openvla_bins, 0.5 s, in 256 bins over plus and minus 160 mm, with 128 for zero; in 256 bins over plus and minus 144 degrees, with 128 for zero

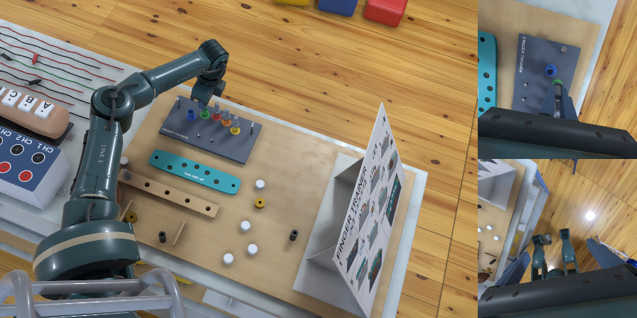R 114 394 810, -7 49 87, 31 84 -45, 110. L -97 -156 1390, -17 44 88, 37 -80 47, 10. Base. Camera 1217, 7 -50 -87

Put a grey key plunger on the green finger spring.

128 128 128 128 128 128 255 128 125 123 128 128 128 1 128 128 128
